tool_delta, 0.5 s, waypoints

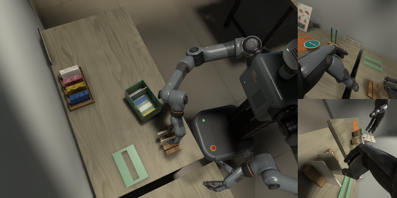R 184 1218 330, -42 87 -27, 51 -2 -86, 20, tips 17 28 123, 25 65 125, 6 65 124, -14 65 121. L 346 1117 144, -64 67 38, 43 -10 90, 96, tips 17 13 122, 29 -106 124, 6 -107 125, -18 -107 121. Base. Camera 2158, 5 91 40, 100 -6 0

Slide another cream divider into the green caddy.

R519500530499500500500t500499500i500500500m500499500r500500500 L500500500 B500500500
